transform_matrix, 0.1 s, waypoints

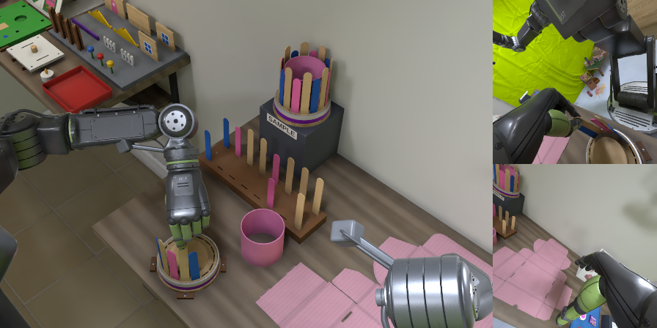R 453 -319 399, 0 0 -100, 100 0 0, 96, tips 15 -12 123, 21 106 124, 4 106 125, -13 107 122, -28 104 102. L 407 121 154, -12 -16 -98, 60 78 -20, 0, tips 16 -42 124, 18 -54 126, 7 -45 63, -10 -43 56, -22 -42 51. Base. Camera 72 -393 1015, 48 49 -73, 71 -70 0
right matrix: 0.000 1.000 -0.002 0.453 1.000 0.000 -0.001 -0.319 -0.001 -0.002 -1.000 0.399; gripper: 0.096; thumb: 0.015 -0.012 0.123; index: 0.021 0.106 0.124; middle: 0.004 0.106 0.125; ring: -0.013 0.107 0.122; little: -0.028 0.104 0.102
left matrix: -0.794 0.596 -0.123 0.407 0.608 0.778 -0.156 0.121 0.003 -0.199 -0.980 0.154; gripper: 0.000; thumb: 0.016 -0.042 0.124; index: 0.018 -0.054 0.126; middle: 0.007 -0.045 0.063; ring: -0.010 -0.043 0.056; little: -0.022 -0.042 0.051
base: 0.000 0.000 0.000

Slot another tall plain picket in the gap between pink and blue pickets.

right matrix: 0.000 1.000 -0.001 0.452 1.000 0.000 -0.001 -0.319 -0.001 -0.001 -1.000 0.399
left matrix: -0.804 0.592 -0.061 0.400 0.595 0.796 -0.108 0.117 -0.015 -0.123 -0.992 0.151; thumb: 0.017 -0.052 0.120; index: 0.019 -0.044 0.122
